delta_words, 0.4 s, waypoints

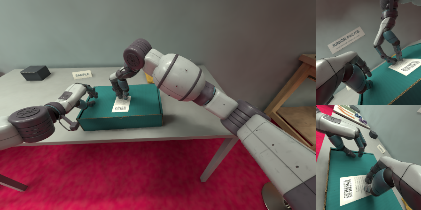R -174 382 494, 1 100 -1, -81 2 58, 6, tips 22 46 153, 30 75 156, 6 70 155. L -315 378 461, 8 76 65, -9 65 -75, 11, tips 22 -44 152, 30 -75 154, 6 -75 155. Base. Head -5 42. Camera 492, 0 67 74, 100 0 0

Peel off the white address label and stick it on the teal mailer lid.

R right 17 down 7 near 11 tipright 1 close 2t500500500i499496499m499500500 L down 7 away 2 tipaway 0 open 23t498523503i500500500m500500500 B500500500 E499499
